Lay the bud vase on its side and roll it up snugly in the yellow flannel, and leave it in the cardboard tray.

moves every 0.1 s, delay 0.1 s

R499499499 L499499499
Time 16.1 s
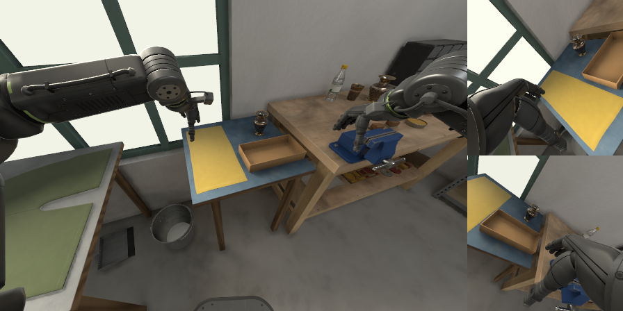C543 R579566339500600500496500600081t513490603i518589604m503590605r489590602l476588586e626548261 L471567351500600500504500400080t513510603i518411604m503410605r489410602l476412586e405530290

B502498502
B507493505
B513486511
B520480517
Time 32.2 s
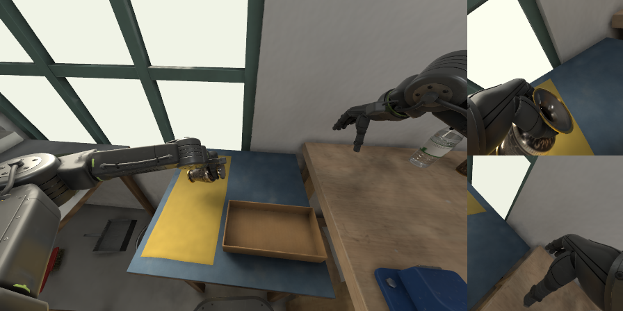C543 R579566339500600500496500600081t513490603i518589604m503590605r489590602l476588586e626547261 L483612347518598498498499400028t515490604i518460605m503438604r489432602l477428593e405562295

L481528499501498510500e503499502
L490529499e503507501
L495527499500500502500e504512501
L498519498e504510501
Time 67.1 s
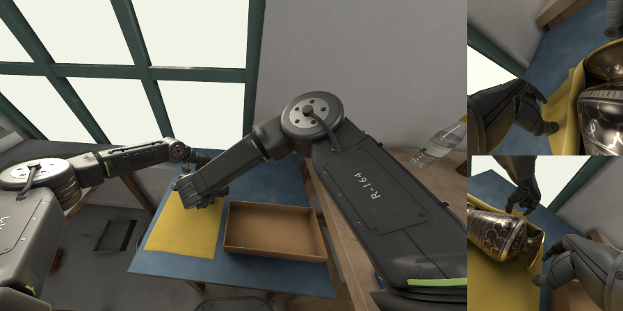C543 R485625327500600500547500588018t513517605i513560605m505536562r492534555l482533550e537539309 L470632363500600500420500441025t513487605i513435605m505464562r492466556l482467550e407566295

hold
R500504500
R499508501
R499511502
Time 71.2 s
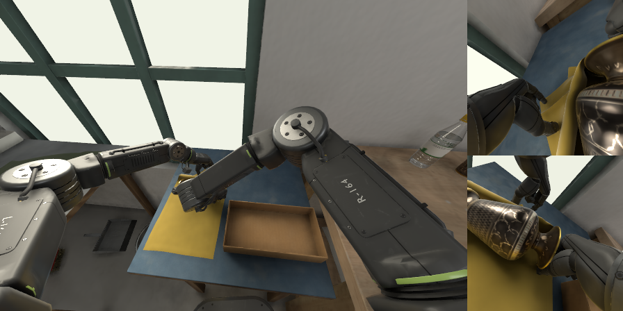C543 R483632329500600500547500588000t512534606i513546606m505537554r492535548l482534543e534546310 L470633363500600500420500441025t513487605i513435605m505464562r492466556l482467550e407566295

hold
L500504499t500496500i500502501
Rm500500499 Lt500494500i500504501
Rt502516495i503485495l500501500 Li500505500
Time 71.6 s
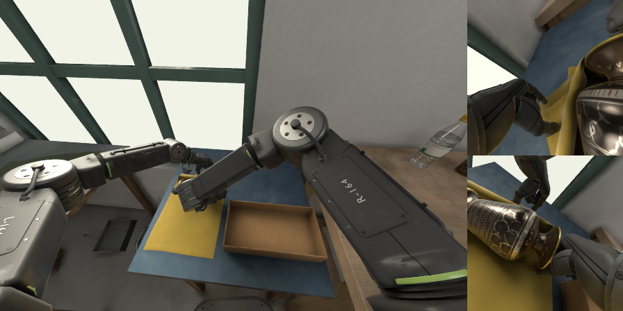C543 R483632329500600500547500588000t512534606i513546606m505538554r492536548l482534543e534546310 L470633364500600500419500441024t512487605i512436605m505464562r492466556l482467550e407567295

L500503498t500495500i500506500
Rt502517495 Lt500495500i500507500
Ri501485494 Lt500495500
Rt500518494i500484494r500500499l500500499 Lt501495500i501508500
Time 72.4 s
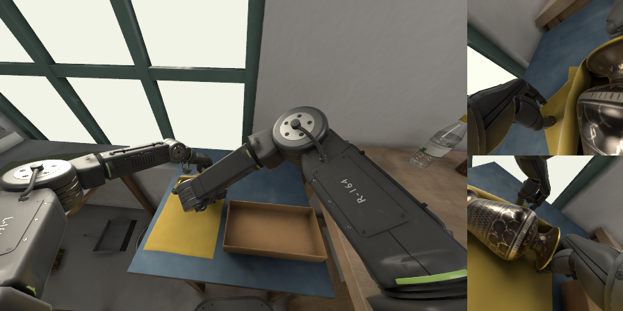C543 R483632329500600500547500588000t512535606i517545606m505538553r492536547l482535542e534546310 L470633364501600500420501441008t512475605i512445606m505464562r492466556l482467550e407567295

Rt502519494 Lt500495500
Ri500482493 Li501506500
Rt502519493 Lt500497500i501506500
Ri501481492 Lt500495500i501506500
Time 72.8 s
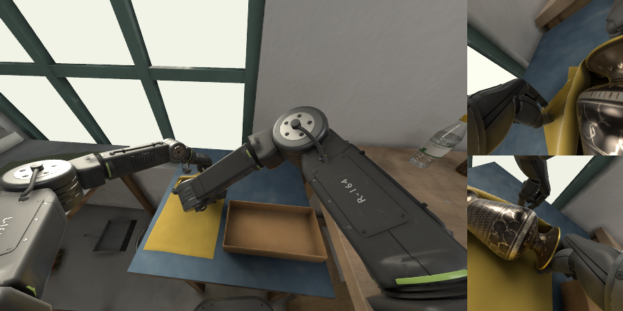C543 R483632329500600500547500588000t510535605i514546606m505538553r492536547l482535542e534546310 L470633364501600500420501441000t513471605i513451606m505464562r492466556l482467550e407567295

Rt505520493 Lt500495500i501507499
Rt505521493 Lt500495500i501507498
Ri503480492 Lt500494500i500504499
Rt504521492
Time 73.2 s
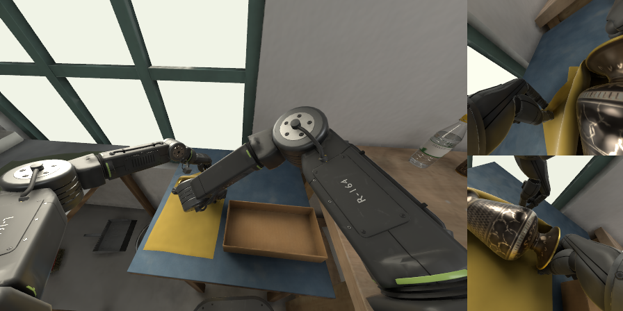C543 R483632329500600500547500588000t510535606i514546606m505538553r492536547l482535542e534546310 L470633364500600500420500441000t513467605i514454606m505464562r492466556l482467550e407567295

L500503499t501491496i502511496r500500499
Rt504522492i503479491 Lt502484493i504519492m500500497r500500497l500500498
Lt502479490i504524489
Rt504523492 Ll501500498
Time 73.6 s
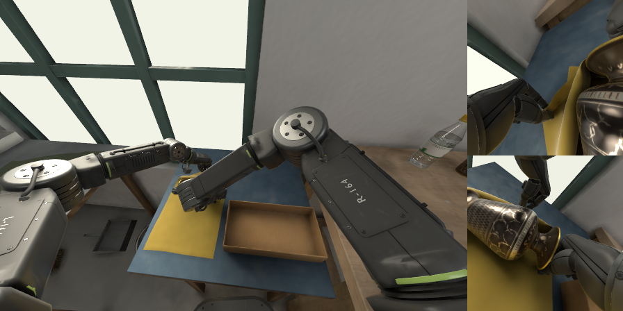C543 R483632329500600500547500588000t510535606i514545606m505538553r492536547l482535542e534546310 L470633364500600500420500441000t513467605i514455606m505464561r492466554l482467549e407567295

Ri503479490 Li504522490m500500497r500500498l501500498
Rt505524491i504478490 Lt502479491r500500498
Lm500500497r500500498l500500498
Lm500500497r500500498l500500498
Lr500500498
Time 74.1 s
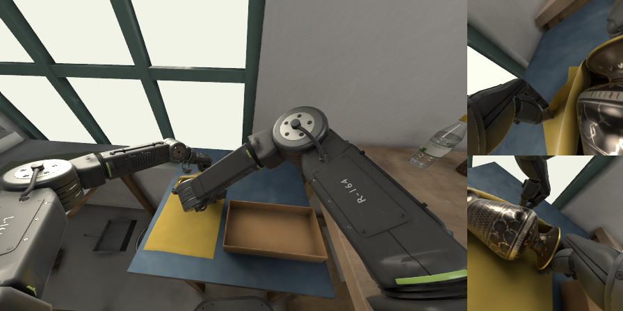C543 R483632329500600500547500588000t509536605i513546606m505538553r492536547l481535542e534546310 L470633364500600500420500441000t513467605i514455606m505463557r492466551l483467546e407567295

R501499500 L500502498m500500498r500500498l500499498
R505494500500497500500e509498502 L499498498m500499498r500499498
R510489501500494500500e516494503 L498493499
R513483502500492500500e524492504 L498487499500499500500l500499499
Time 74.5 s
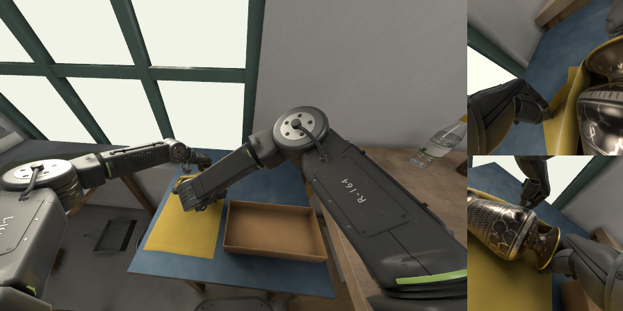C543 R483632329500600500546500589000t509536605i513546606m505538553r492536547l481535542e535546310 L470633363500600500420500441000t513467605i514455606m505463554r492466549l482466544e407566295

R514480505500491500500e522486502 L499483499500498500500r499499499
R513477509500489500500e520476499 L497482500500496500500
R512474515500487500500e518469496 L495481501500493500500
R511473521500485500500e522473496 L493482503500491500500r500499499
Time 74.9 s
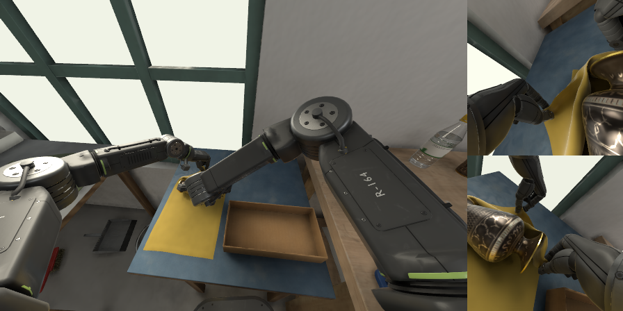C543 R488625331500600500536500593000t509536605i513546606m505538553r492536547l482535542e543541311 L469628363500600500421500439000t513467605i514456606m505462553r491465548l482465543e405564294

R510474527500485500500e527484498 L490482505500489500500
R509478533500485500500e527492499 L488484508500488500500
R508482539500485500500e524499500 L484486511500486500500
R506486542500485501500e525509502 L482489513500485500500
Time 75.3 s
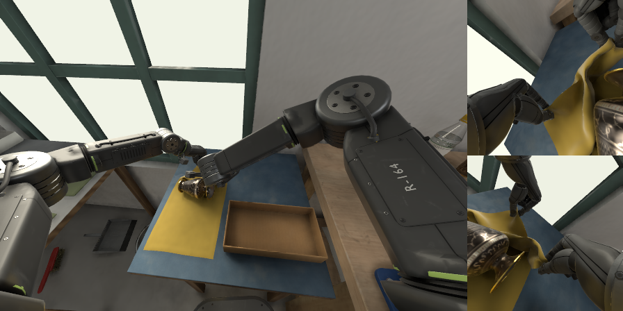C543 R491617340500600500518500598000t509536605i513546606m505538553r492536547l482535542e551533310 L465622366500600500429500429000t513467605i514456606m505462553r491464547l482465543e403559293

R505489544500486501500e523522505 L481490514500485500500
R504494544501487501500e519526505 L481491514501485501500
R503498544502489500500e508522504 L481493515501485501500
R501501542502490500500e499518503 L481495515502484500500
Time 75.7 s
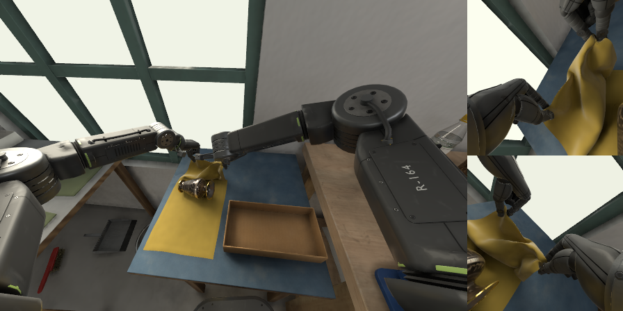C543 R492612356500600499500501600000t509536605i513546606m505538553r492536547l482535542e559538311 L458618371501600500444500417000t513467605i514456606m505462553r491464547l482465543e402557293

R500502540502491500500 L482497515502484500500
R499503536502492500500 L485497513502486500500
R499504531503494500500 L488497512501488500500
R498505526 L491498510502489500500
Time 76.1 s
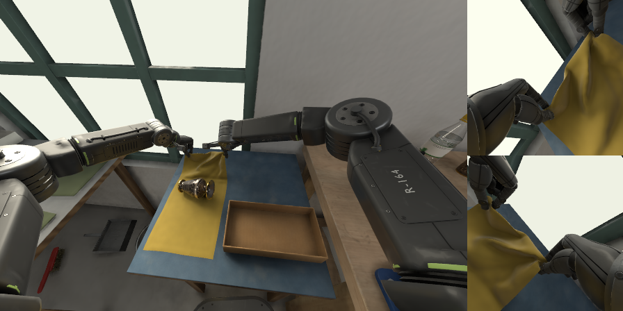C543 R492613371501600501488500599000t509536605i513546606m505538553r492536547l482535542e558543312 L451617376501600501461502408000t513467605i514456606m505462553r491464547l482465543e403555293

R498505521502498501500 L493498508502490500500
R498504513 L496499504
L498499501501497500500
hold
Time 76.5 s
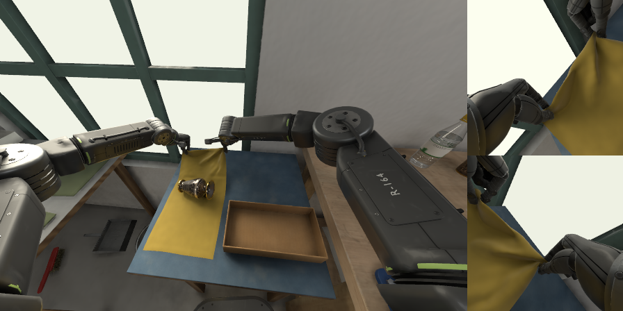C543 R491614380501600502484498599000t509536605i513546606m505538553r492536547l482535542e554547312 L448617380501600503472503404000t513467605i514456606m505462553r491464547l482465543e403555293

R501499498501500500500 L501499499
hold
R501499499
hold
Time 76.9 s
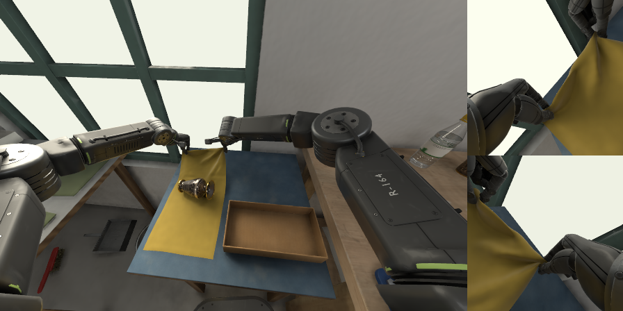C543 R491614380500600503484497599000t509536605i513546606m505538553r492536547l482535542e554548312 L448617380501600504473504404000t513467605i514456606m505462553r491464547l482465543e403555293

hold
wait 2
R502482491 L501485493
R502465483501501500500 L500471488
R502455473 L500463480501499500500e486482489
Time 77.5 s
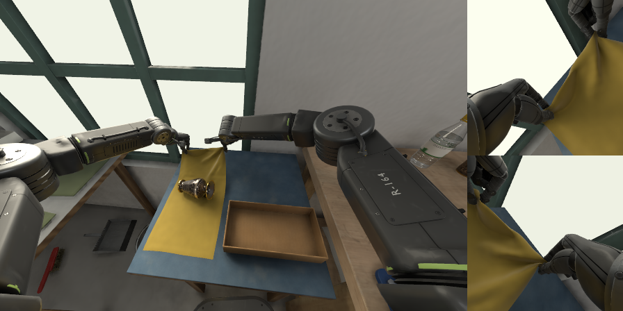C543 R491612378500600503484497599000t509536605i513546606m505538553r492536547l482535542e554547312 L448614379501600504473504404000t513467605i514456606m505462553r491464547l482465543e403555293

R501457466501501500500 L499465474e484481486
R499463461501501500500 L498470469502499500500
R497469456502502500500 L497474466
R496475452 L497478463501500500500
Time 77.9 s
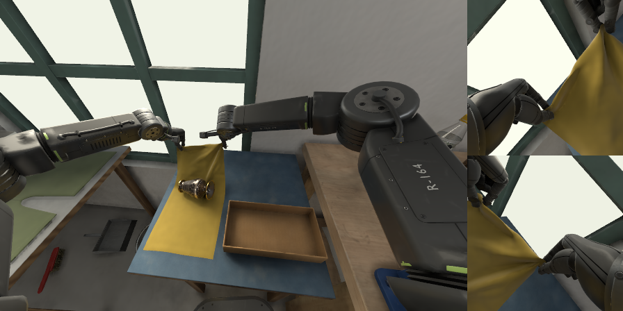C543 R491597367500600506486494599000t509536605i513546606m505538553r492536547l482535542e560535310 L447603370501600506474506404000t513467605i514456606m505462553r491464547l482465543e396548287

R496480449501502499500 L497482460501500500500
R496486447501501499500 L497487458502500500500
R495492446502501499500e495477491 L497491457
R495500446502501500500e489475490 L496497457501500499500
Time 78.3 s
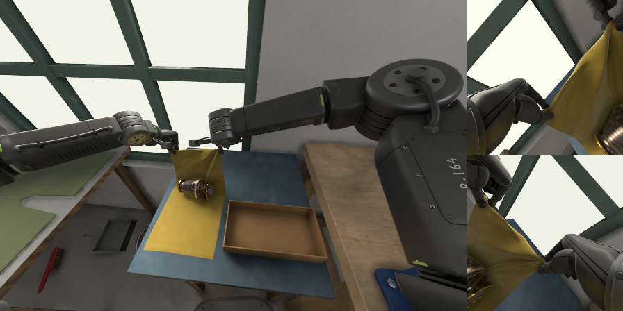C543 R489591349501600509487492599000t509536605i513546606m505538553r492536547l482535542e564527307 L446597357500600509474509404000t513467605i514456606m505462553r491464547l482465543e388546278

R495508446502502500500e484481493 L496502457501500499500
R496516448502502500500e481490497 L496508457502500499500
R495523451502502499500e472491497 L497513459502500500500
R496530456502502499500e463490495 L497519462502499500500
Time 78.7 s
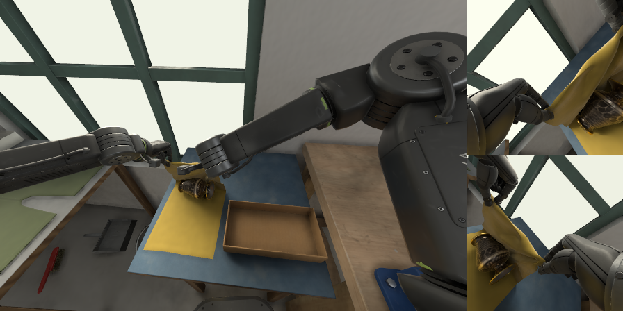C543 R487594331500599512489488599000t509536605i513546606m505538553r492536547l482535542e559520305 L445598342501599512474512404000t513467605i514456606m505462553r491464547l482465543e381548267

R497536461502502499500e457495496 L498524465502499500500
R498543469503502500500e464517506 L498530469502499500500
R498547478503502500500e475542517 L499534475503500499500
R499550489503502500500e478549517 L499538482504500499500
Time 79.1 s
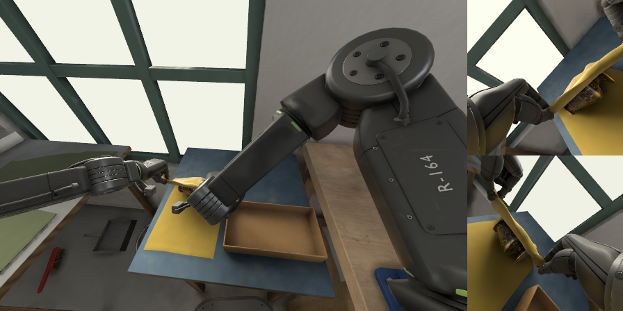C543 R486608319502599516492484598000t509536605i513546606m505538553r492536547l482535542e546519304 L444607330501599515475515404000t513467605i514456606m505462553r491464547l482465543e377553259

R500550498504503500500e476542511 L500539489504500499500
R501543506505503500500e477531505 L500536493504500500500
R501532509505502500500 L500529496504499499500
R501518508 L501518497
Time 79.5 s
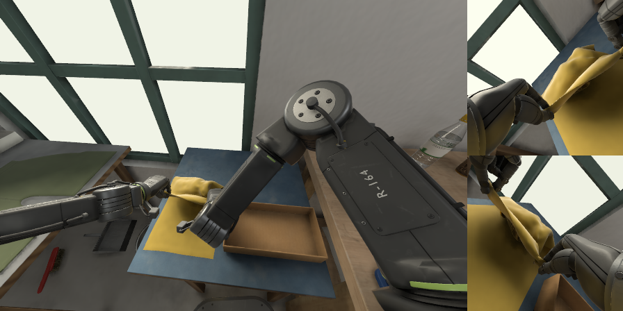C543 R486625318502598520495480598000t509536605i513546606m505538553r492536547l482535542e537535308 L443620327502598520476520405000t513467605i514456606m505462553r491464547l482465543e376558256

L501508498502500500500
L501501499
hold
hold
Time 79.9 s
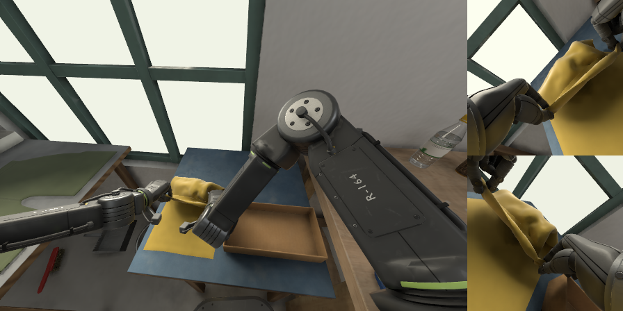C543 R486628320502597522496478597000t509536605i513546606m505538553r492536547l482535542e535538309 L443624326502597522476522406000t513467605i514456606m505462553r491464547l482465543e376560256

hold
hold
R501500500 L501499500
L500499501
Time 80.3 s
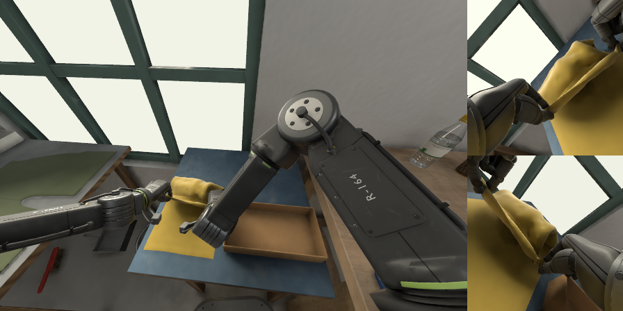C543 R486628320503597522495478597000t509536605i513546606m505538553r492536547l482535542e536538309 L443624326502597522476522405000t513467605i514456606m505462553r491464547l482465543e376560256

hold
hold
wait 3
L501501498
R500500498t505516494i503483493m500500501r500500501l500500501 L501502498t501485494i502515493m500500501r500500501l500500501
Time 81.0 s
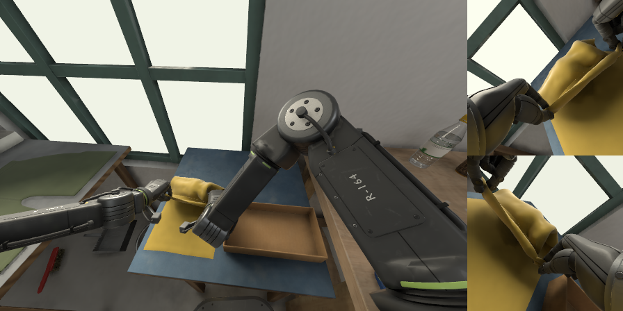C543 R486628320503597522496478597000t509536605i513546606m505538553r492536547l482535542e536538309 L443624327502597522476522405000t513467605i514456606m505462553r491464547l482465543e376560256

Rt504500499i501498498m500499505r500499503l501498504 L501502497t501498498i500501498m500500505r500502505l500501503
R500501497t503489499i499509499m500500506r500498507l500499505 L501502497t499509499i497490499m500502507l501502506
Rt503487499i498512499m500500505r500499504l501498506 L501502497t499512500i496487500m500501507r500501506l500501504
R501501497t502486498i498512499m500501503 L501502498t500512500i497488500m500500505
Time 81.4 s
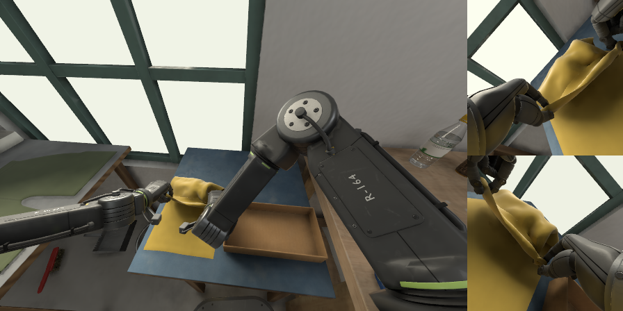C543 R485628320503597522496478597000t511533605i514547605m505537557r492535550l482534546e535539309 L443625326502597522476522405000t513468604i515454605m505463557r492466551l482467546e376561256

Rt500493499i499505500m500500502r500500502 L501502498t500505500i499495500m500500502r500500503l500500501
R501500497t500498500l500500501e495498498 L501502498m500500501l500500501
R501495495m500500501e495492497 L500500496l500500501
R502489491t500497500i500504500m500500501r500500502e495486495 L499496493t500502500i500497500l500500501
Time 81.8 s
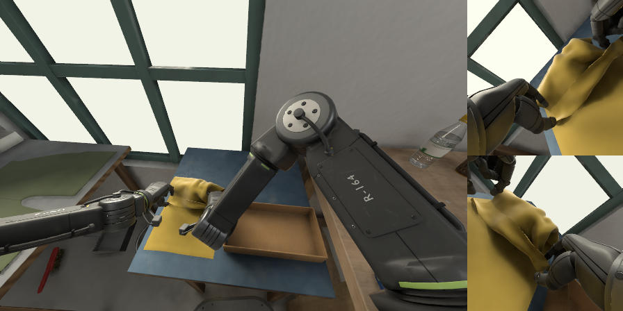C543 R485629319503597522495478597014t513521604i513557605m505538560r492534554l482533550e534539309 L443626326502597522476522405012t513478604i513443605m505464562r492466555l482467549e376561256

R502482489499500500500t500492500i500508500e501484496 L498490490t500508500i500492500l501500501
R502477490497499500500e511482498 L498483488498500500500t500508500i500492500
R502473496491496500500m500499501e526481500 L499477490492501501500i500494500
R501472501487492500500e536479500 L500475493487502502500t500503500
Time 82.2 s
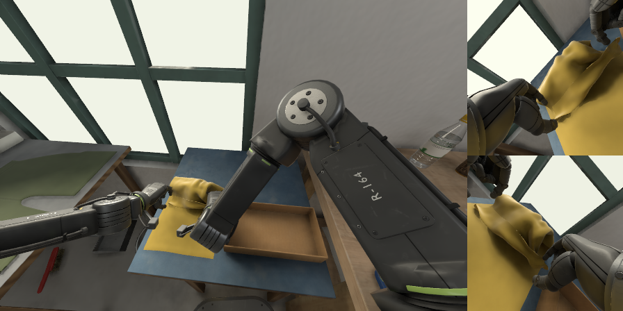C543 R486624316502598521495479598023t513515604i513564605m505538561r492534555l482533550e535533308 L442623323502598522476522405021t513484604i513437605m505464562r492466555l482467550e375560253

R501479503489493501500 L502481496489502502500
L502489498
R500496500
L500499499499500500500
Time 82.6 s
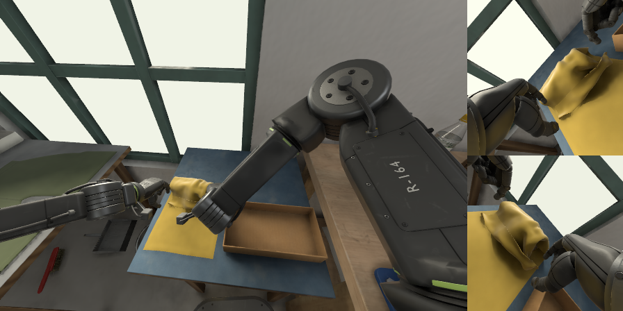C543 R486616316501600509488491599025t513513604i513565605m505537562r492534556l482533550e544527307 L442616321501600510474510404025t512487604i513434605m505464562r492466555l482467550e374557252

hold
hold
hold
hold
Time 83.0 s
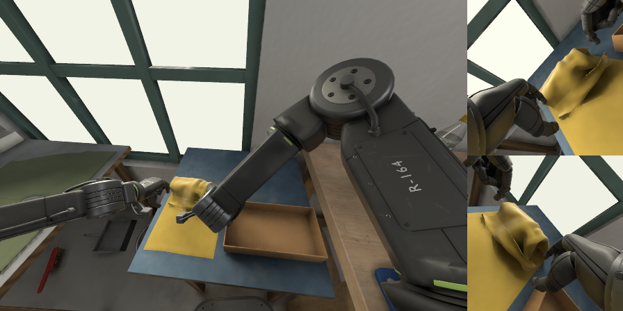C543 R486616317501600509488492599025t513513604i513565605m505537562r492534556l482533550e545527307 L442616321501600509474509404025t512487604i513434605m505464562r492466555l482467550e375556252

hold
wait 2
B496500499
B484501495
B469502490
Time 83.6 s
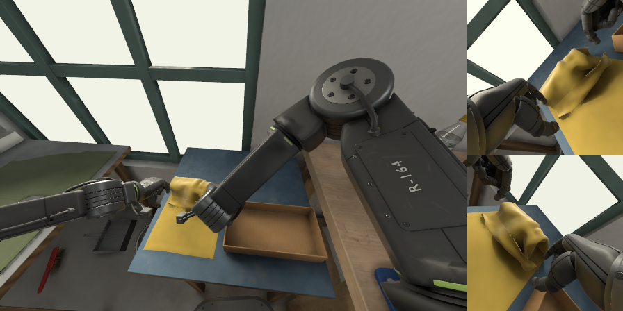C543 R486616316501600508488492599025t513513604i513565605m505537562r492534556l482533550e545527307 L442616321501600509474509404025t512487604i513434605m505464562r492466555l482467550e375556252

L501497494 B456503485
B448503483
B447503483
B453503484
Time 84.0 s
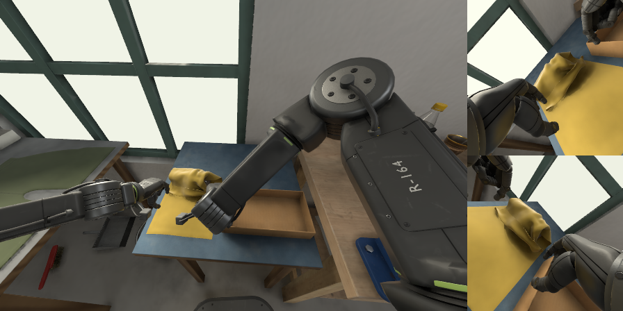C543 R486616316501600509488491599025t513513604i513565605m505537562r492534556l482533550e545527307 L442616320501600509474509404025t512487604i513434605m505464562r492466555l482467550e375556251

L501501503 B465503488
B480502493
hold
hold
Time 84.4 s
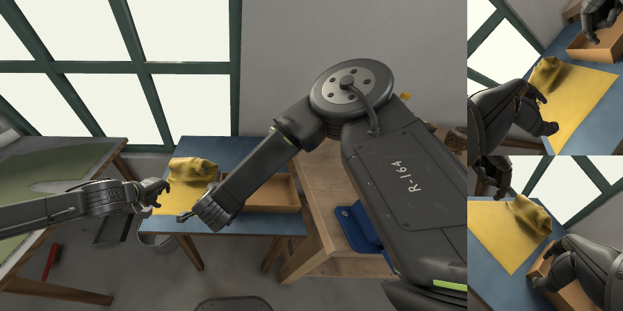C543 R485616318501600509488491599025t513513604i513565605m505537562r492534556l482533550e545527309 L442616322501600509474509404025t512487604i513434605m505464562r492466555l482467550e375557254

hold
hold
hold
hold
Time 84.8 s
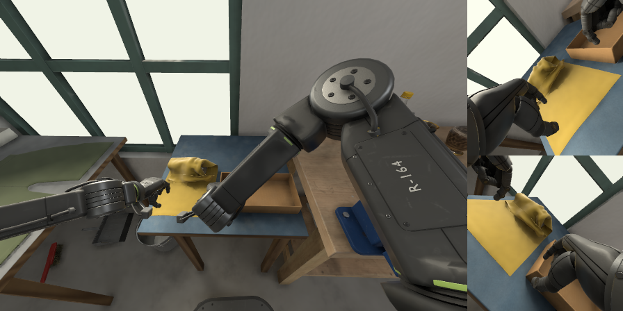C543 R486616316501600508488492599025t513513604i513565605m505537562r492534556l482533550e545527307 L442616320501600508474508404025t512487604i513434605m505464562r492466555l482467550e375556252

hold
hold
hold
hold
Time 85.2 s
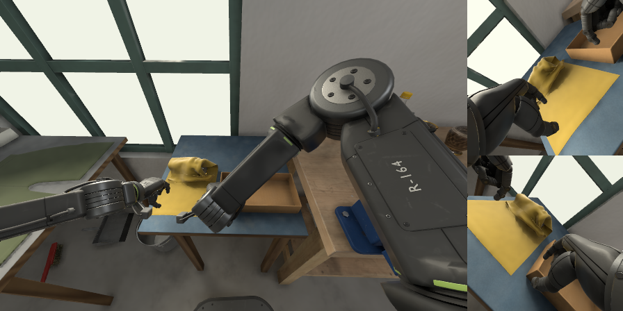C543 R486616317501600509488492599025t513513604i513565605m505537562r492534556l482533550e545527307 L442616321501600509474509404025t512487604i513434605m505464562r492466555l482467550e375556252

hold
R492508503498497500500 L493508502498499500500i500501500
R483517508496495500500 L485517504496498501500
R477523511495493500500e495530509 L479524506495497501500
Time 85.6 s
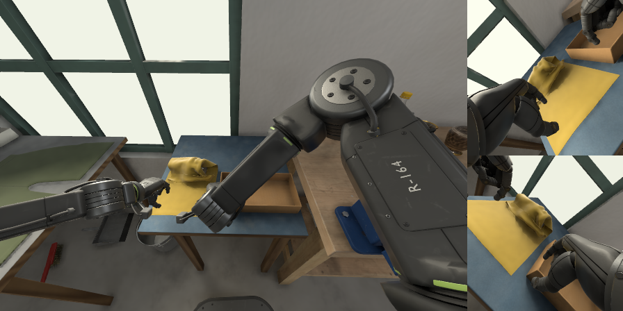C543 R485616317501600508487492599025t513513604i513565605m505537562r492534556l482533550e544528308 L441617321501600508474508404025t512487604i513435605m505464562r492466555l482467550e375557252

R477524512495493501500e499536510 L479525506495497501500
R481523509496494501500e501536509 L484523505495497500500
R487522506497495501500e502534507 L489520503
R493520503e502527505 L495518501
